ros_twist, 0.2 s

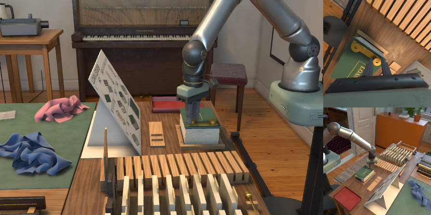R 521 292 100, 0 0 -100, 74 67 0, 22. Base. Camera 689 1434 575, -5 -93 -35, -100 6 1

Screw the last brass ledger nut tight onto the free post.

twist: {linear: {x: 0.000, y: 0.000, z: 0.000}, angular: {x: 0.01, y: -0.01, z: -2.06}}
gripper: {position: 0.000}
cmd_vel: {linear: {x: 0.000, y: 0.000}, angular: {z: 0.00}}
